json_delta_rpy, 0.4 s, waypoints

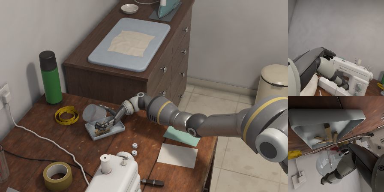R 579 -752 853, 88 -43 19, 46 74 -49, 81, tips 19 -10 103, 18 89 101, 2 85 104, -12 78 101, -26 93 82. L 567 28 1091, 19 -92 -33, -91 -4 -41, 81, tips 13 10 103, 18 -89 104, 3 -89 105, -11 -90 102, -24 -88 86. Camera 980 517 1970, -35 -71 -61, -90 44 0

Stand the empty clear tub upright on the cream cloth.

{"right": {"position": {"x": -34.5, "y": 34.8, "z": 40.3}, "rotation": {"roll": -22.5, "pitch": 5.2, "yaw": 8.2}, "grip": 0.86, "thumb": {"thumb_x": -2.2, "thumb_y": 13.9, "thumb_z": 2.7}, "index": {"index_x": -0.3, "index_y": -6.1, "index_z": 1.4}, "middle": {"middle_x": 0.9, "middle_y": -7.1, "middle_z": 0.2}, "ring": {"ring_x": 1.2, "ring_y": -6.7, "ring_z": -0.5}, "little": {"little_x": -0.1, "little_y": 1.1, "little_z": -0.3}}, "left": {"position": {"x": -0.2, "y": 0.6, "z": 0.2}}}
